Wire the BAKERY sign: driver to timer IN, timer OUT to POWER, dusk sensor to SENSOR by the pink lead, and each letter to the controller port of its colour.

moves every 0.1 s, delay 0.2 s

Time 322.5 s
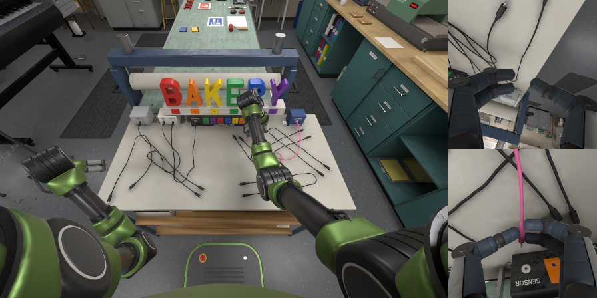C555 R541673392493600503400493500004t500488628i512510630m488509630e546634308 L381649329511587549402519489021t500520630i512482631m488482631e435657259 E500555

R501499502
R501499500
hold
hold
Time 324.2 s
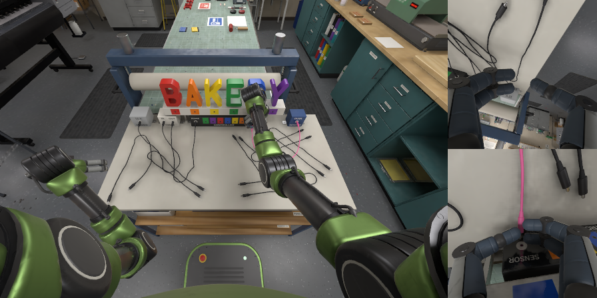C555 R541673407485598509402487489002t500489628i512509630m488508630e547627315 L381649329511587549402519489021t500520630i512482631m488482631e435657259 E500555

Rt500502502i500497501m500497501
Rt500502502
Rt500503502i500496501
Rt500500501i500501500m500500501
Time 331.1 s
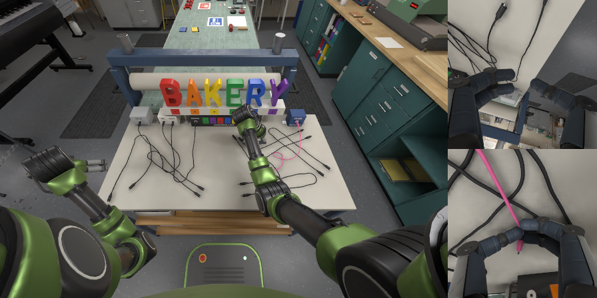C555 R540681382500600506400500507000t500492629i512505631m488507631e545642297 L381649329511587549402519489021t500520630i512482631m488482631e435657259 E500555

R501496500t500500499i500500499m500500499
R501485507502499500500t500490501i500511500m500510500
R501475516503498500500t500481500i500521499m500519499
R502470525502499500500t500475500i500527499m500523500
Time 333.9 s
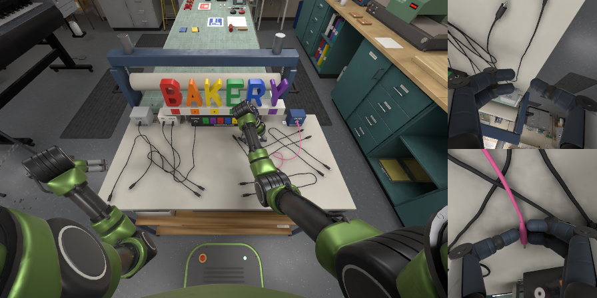C555 R541682388501600506402500519009t500488625i512514627m488514629e545637304 L381649329511587549402519489021t500520630i512482631m488482631e435657259 E500555

Ri500502503
Rt500496503m500502501
hold
R502507498t500496504
R502509497t500497503m500501501
Rt500499502i500500502m500499500
Rt500501501i500498501m500497500
Rt500502500m500497499
hold
Ri500498501m500498500
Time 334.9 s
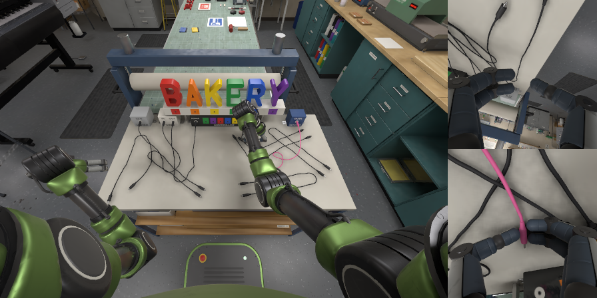C555 R541682388501600507402500519009t500488625i512514627m488514629e545637305 L382649330511587549402519489021t500520630i512482631m488482631e435657260 E500555

Rt500501501
hold
hold
R502507498
R502506498
R501506498499500500500
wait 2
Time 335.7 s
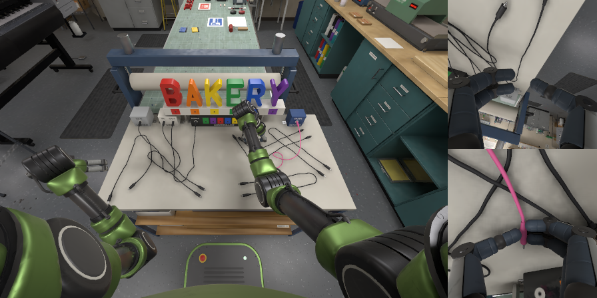C555 R541683388501600506402500519005t500490625i512512627m488512628e545637304 L382649330511587549402519489021t500520630i512482631m488482631e435657260 E500555

hold
R502505498
R502504499
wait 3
R501500499
R501497499i500499500m500499500
Rt500498500i500502500m500502500
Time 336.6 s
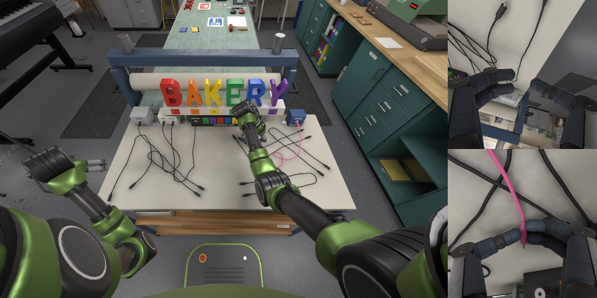C555 R541682387501600506402500519005t500490625i512512627m488512628e545637305 L382649329511587549402519489021t500520630i512482631m488482631e435657259 E500555

R501496499501499500500t500500499i500501500m500501500
R501490498503497500500t500498500i500502500m500502500
R501483498506495500500t500495500i500505500m500504500
R501478499507494499500t500488503i500509502m500509501
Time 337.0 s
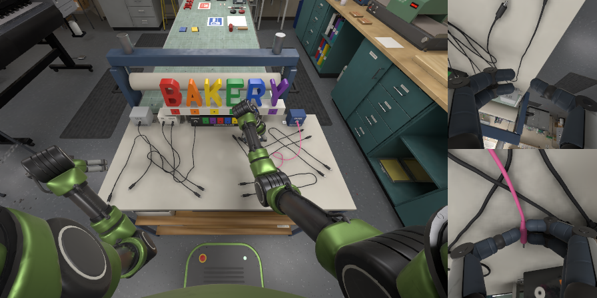C555 R541682387501600506402500519007t500489625i512513627m488513629e545637304 L381649329511587548402519489021t500520630i512482631m488482631e435657259 E500555

R501477499508494499500t500489503i500509502m500509501
R501483500t500491503i500507502m500507501
Ri500504502m500504501
R500496499501499500500
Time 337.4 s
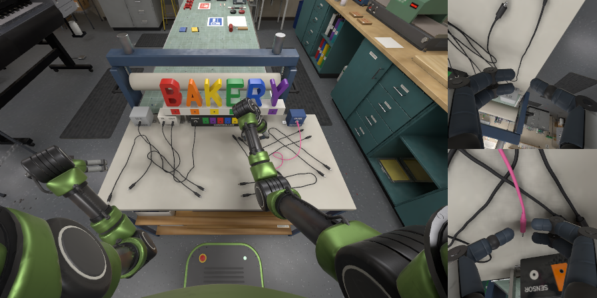C555 R541675387501599513401499513025t500479628i512521629m488521630e545640301 L381649329511587549402519489021t500520630i512482631m488482631e435657259 E500555

hold
hold
Rt500499501
R501500499t500503501i500496500m500496500
R501504500497504501500t500504500i500495500m500495500
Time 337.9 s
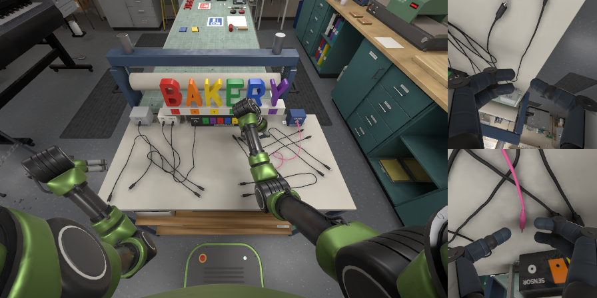C555 R541674387501599515401499511031t500476629i512524631m488524630e545640300 L381649329511587549402519489021t500520630i512482631m488482631e435657259 E500555

R501509502495508501500t500505500i500495500
R501513503494510501500t500502499i500499499m500499500
R501512502t500505498i500496499m500497499
Rt500502500i500498500m500499500
R501503499t500505498i500496499m500496499
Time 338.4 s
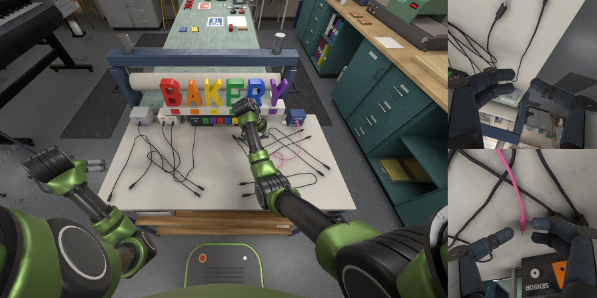C555 R541676388501599511402499517022t500480629i512519631m488519630e545638303 L381649329511587549402519489021t500520630i512482631m488482631e435657259 E500555

Rt500499502i500500501m500500501
Rt500498501
hold
Ri500501500
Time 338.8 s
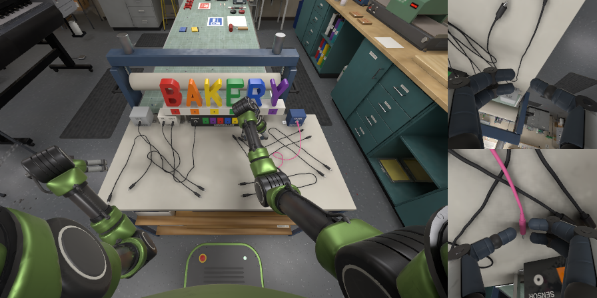C555 R541678388501600509402500521016t500483628i512516630m488517630e544637304 L381649329511587549402519489021t500520630i512482631m488482631e435657259 E500555

Rt500504500i500496500m500496500
Rt500505500i500495500m500495500
Rt500505500i500495500m500495500
Rt500505500i500495500m500495500
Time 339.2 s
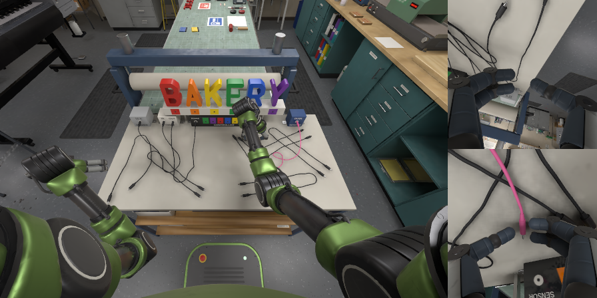C555 R541678388501600509402500521017t500483629i512516631m488516631e544637304 L381649329511587549402519489021t500520630i512482631m488482631e435657259 E500555

Rt500505500i500495500m500495500
Rt500505500i500495500m500495500
Rt500505500i500495500m500495500
Rt500505500i500495500m500495500
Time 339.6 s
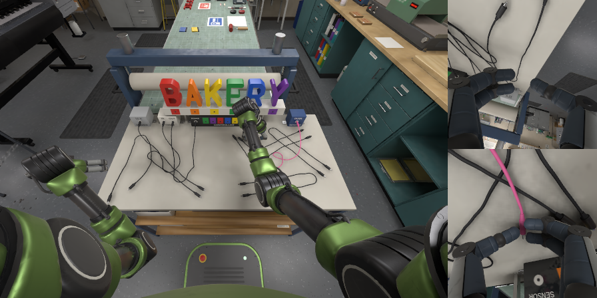C555 R541678388501600509402500521004t500489629i512510631m488511631e544637304 L381649329511587549402519489021t500520630i512482631m488482631e435657259 E500555

Rt500501499i500499499m500499499
Rt500503498i500497498m500497498
Rt500505496i500495497m500495497
Rt500507497
Rt500505497m500496498
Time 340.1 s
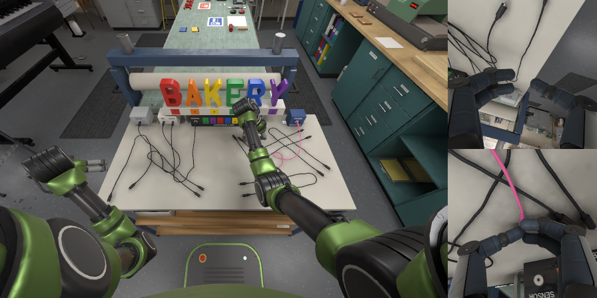C555 R541678388501600509402500521000t500493629i512506630m488506630e544637304 L381649329511587549402519489021t500520630i512482631m488482631e435657259 E500555

Rt500501500i500499500m500499500
Rt500499501i500500501m500500501
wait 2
R500497498498496500500t500499500i500501500m500501500
R500496498497493500500t500494501i500506500m500506500
R500495498497493500500t500488501i500512500m500512500
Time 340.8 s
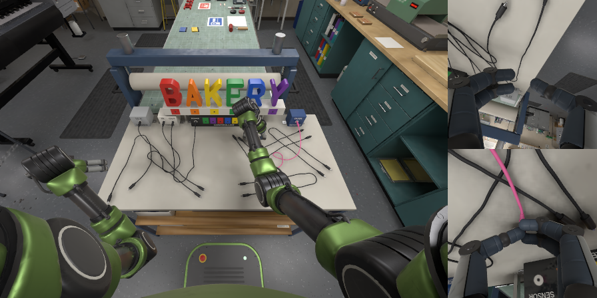C555 R541678388501600509402500521000t500495629i512504630m488505630e544637304 L381649329511587549402519489021t500520630i512482631m488482631e435657259 E500555

Rt500487501i500513501m500513501
Ri500510500
R501499499i500505500m500505500
hold
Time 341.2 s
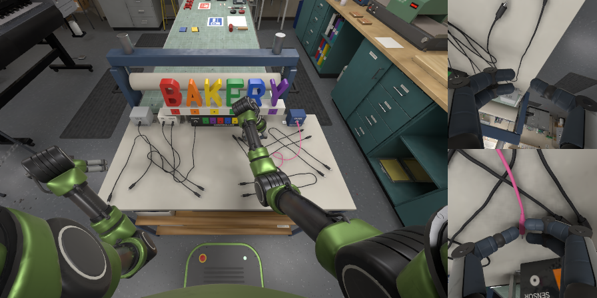C555 R541677388501600506401500514012t500485630i512513630m488514630e544637304 L381649329511587549402519489021t500520630i512482631m488482631e435657259 E500555

hold
hold
R501506499
R501511498m500499500
R501514498
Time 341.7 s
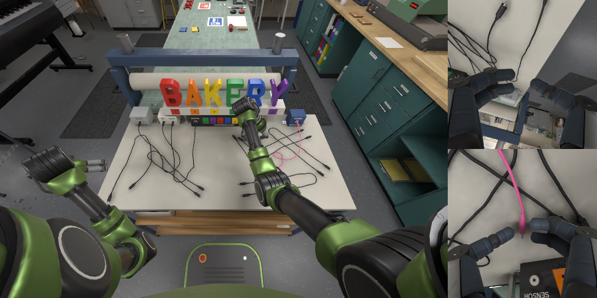C555 R541677388501600506401500514021t500480630i512518631m488519630e544637304 L381649329511587549402519489021t500520630i512482631m488482631e435657259 E500555

R501512498
R501509498
R501507498
R500507498
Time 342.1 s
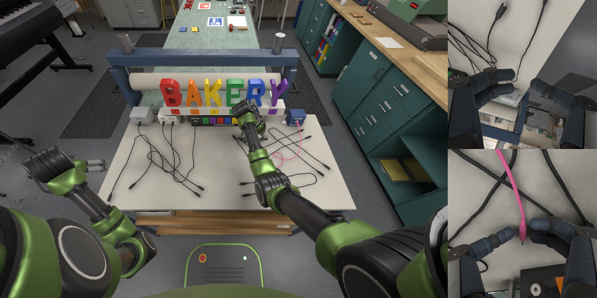C555 R541681387501600506401500514021t500480630i512518631m488518630e544637304 L381649329511587549402519489021t500520630i512482631m488482631e435657259 E500555

R500507498t500500501
R500507498500500501500
hold
Ri500500501
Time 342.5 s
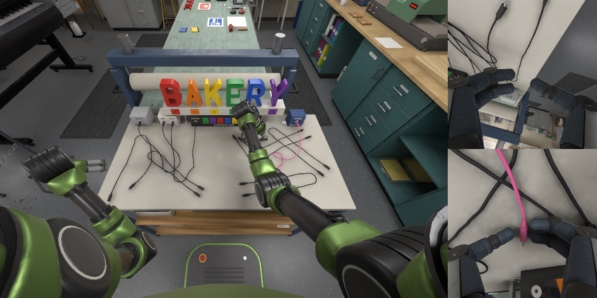C555 R541682388501600506401501514020t500481628i512518630m488518630e544638304 L381649329511587549402519489021t500520630i512482631m488482631e435657259 E500555

hold
Rt500499502
Rt500499503
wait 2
Rt500504501i500495500m500495500
hold
Ri500495500m500495500
Rt500503501i500496500m500495500
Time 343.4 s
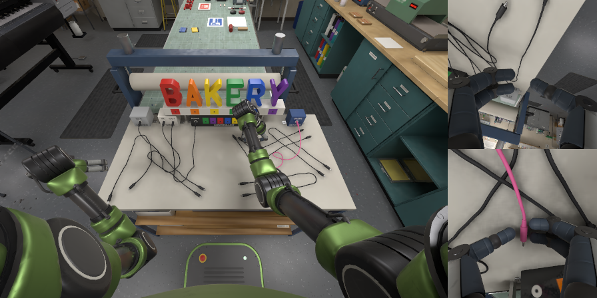C555 R541682388501600506401500514016t500483628i512516630m488516630e545638304 L381649330511587549402519489021t500520630i512482631m488482631e435657260 E500555

Rt500503502i500496501m500495500
Ri500496501m500495500
Rt500502502i500496501m500495500
Rt500499501i500501500m500499499
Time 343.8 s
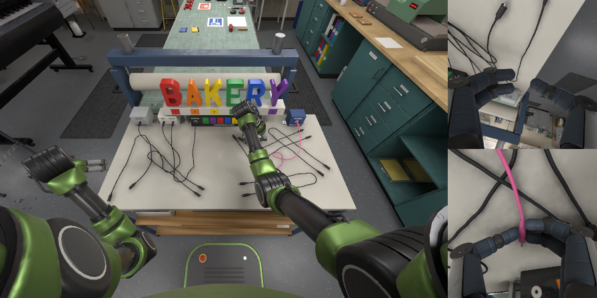C555 R541682388501600506401500514006t500488628i512511630m488510631e545638304 L381649330511587549402519489021t500520630i512482631m488482631e435657260 E500555

Rt500501499i500499499m500498498
Rt500504498i500497498m500497497
Rm500496497
hold
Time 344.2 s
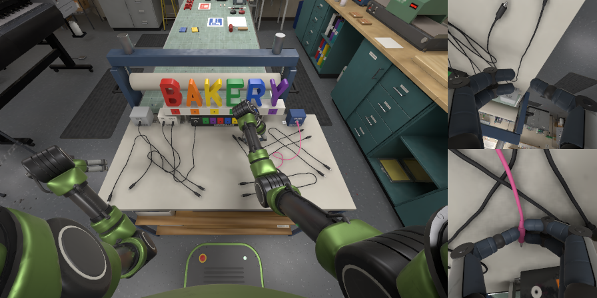C555 R541682388501600506401500514005t500488627i512510629m488509631e545638304 L381649329511587549402519489021t500520630i512482631m488482631e435657260 E500555

hold
hold
Rt500509495i500493497m500492496
Rt500515490i500488494m500487492
Rt500518487i500485492m500484490
